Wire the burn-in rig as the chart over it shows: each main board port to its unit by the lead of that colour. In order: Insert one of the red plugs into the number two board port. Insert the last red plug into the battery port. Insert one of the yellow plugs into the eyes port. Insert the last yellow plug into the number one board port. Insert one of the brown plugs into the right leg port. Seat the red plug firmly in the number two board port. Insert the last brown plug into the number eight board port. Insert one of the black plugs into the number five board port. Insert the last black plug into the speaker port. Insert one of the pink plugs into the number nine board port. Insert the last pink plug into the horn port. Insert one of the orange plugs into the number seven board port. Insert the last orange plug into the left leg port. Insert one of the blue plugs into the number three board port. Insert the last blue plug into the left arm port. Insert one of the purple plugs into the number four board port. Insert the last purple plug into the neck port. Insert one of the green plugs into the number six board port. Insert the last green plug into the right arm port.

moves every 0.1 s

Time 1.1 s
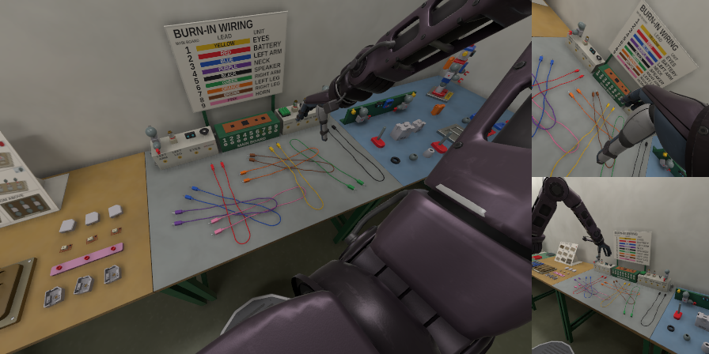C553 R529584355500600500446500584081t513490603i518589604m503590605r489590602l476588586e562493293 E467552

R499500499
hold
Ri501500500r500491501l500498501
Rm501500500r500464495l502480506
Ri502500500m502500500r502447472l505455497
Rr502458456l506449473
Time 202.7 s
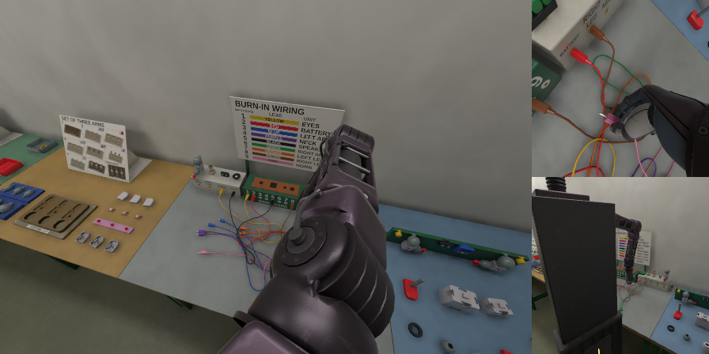C546 R530684353448582523574557464006t512530604i520549605m505549605r492536547l482535543e544570336 E440546

R502499512501501499500
R506499524t502511496
R508499532501501499500
R507499533500502500500
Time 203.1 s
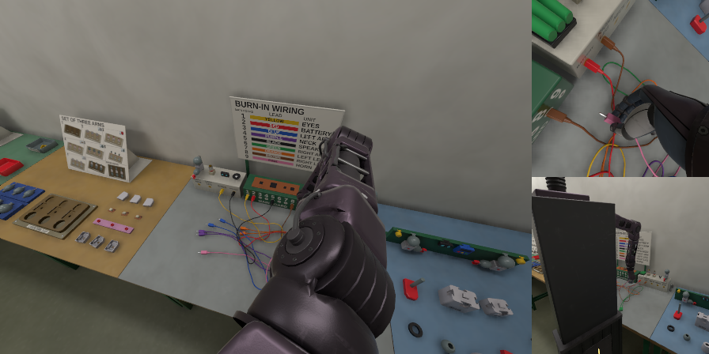C546 R532684361449583524574556464007t512530604i520549605m505549605r492536547l482535543e543571336 E440546

R506499528t502512495i498492497m500494497
R504499521501501500500t502514495m500493497
R502499511t502516494i498491496m500492496
Rt502513495i498492497m500494497
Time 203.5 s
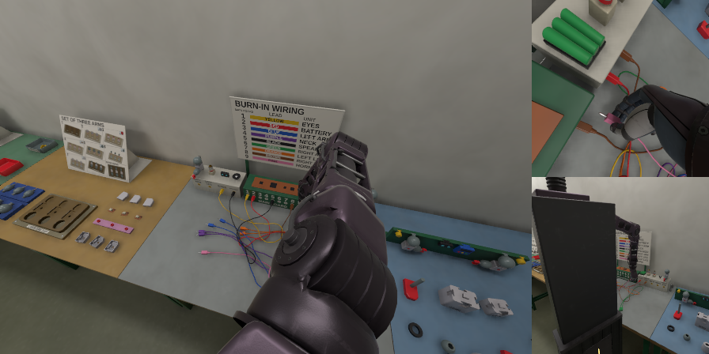C546 R534684369449582525574557463006t512530604i520549605m506549605r492536547l482535543e542574336 E440546

Rt502511497i499494498m499495498
R499499499
hold
R499501501m500495498
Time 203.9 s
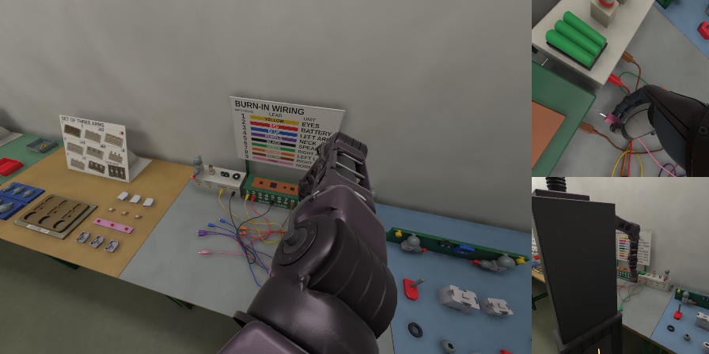C546 R534683370449582525574557463007t512530604i520549605m505549605r492536547l482535543e542574336 E440546

R501505504
R502508506499499500500
R501508505
R501505504
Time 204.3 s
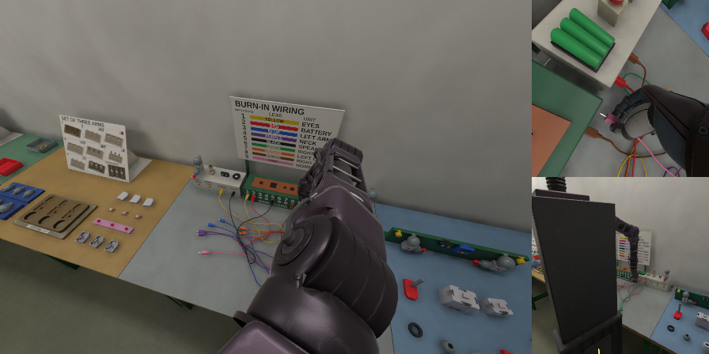C546 R535686372449583524574556463007t512530604i520549605m505549605r492536547l482535543e540578335 E440546

R500502504
R501499504
R500499504
R501499504
